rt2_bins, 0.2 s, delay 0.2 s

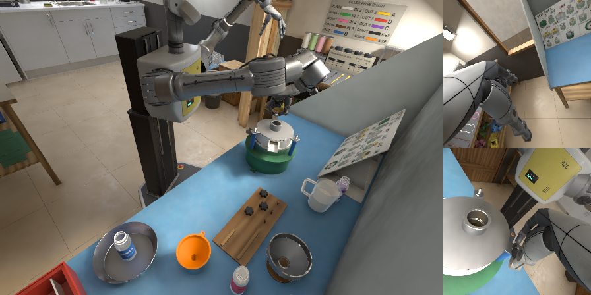R 525 45 976, 0 0 -100, -100 -9 0, 5, tips 17 36 122, 18 66 124, 7 49 68, -11 47 60. L 385 555 1196, 0 0 -100, -100 0 0, 104, tips 9 10 133, 25 -112 135, 7 -113 135, -11 -113 131. Base. Camera 502 -834 1464, -19 74 -65, 95 30 7

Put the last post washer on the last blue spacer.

0 128 128 126 128 128 128 255 128 127 129 128 128 128 128 128 128 128 128 128 128 128 128 128 128 128 0 128 128 128 128 128 128 128 128 128 128 128 128 128 128 128
